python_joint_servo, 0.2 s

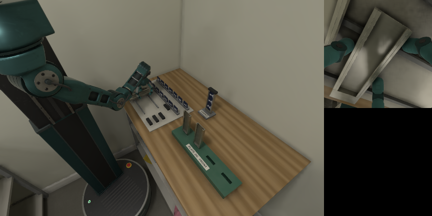R joints -102 34 72 35 -86 123, -88 492 877, 0 0 -100, 96 -29 0, 73, tips 0 -45 153, 39 22 152, -39 22 152. Torso joints 692. Base. Camera 616 -28 1551, -52 51 -69, 73 68 -5
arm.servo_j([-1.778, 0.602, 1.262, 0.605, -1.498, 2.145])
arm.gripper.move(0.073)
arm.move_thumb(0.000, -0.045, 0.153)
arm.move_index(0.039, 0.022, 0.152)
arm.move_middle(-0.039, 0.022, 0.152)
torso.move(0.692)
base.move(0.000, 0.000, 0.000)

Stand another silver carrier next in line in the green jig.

arm.gripper.move(0.066)
arm.move_thumb(0.000, -0.041, 0.153)
arm.move_index(0.033, 0.019, 0.152)
arm.move_middle(-0.034, 0.019, 0.152)
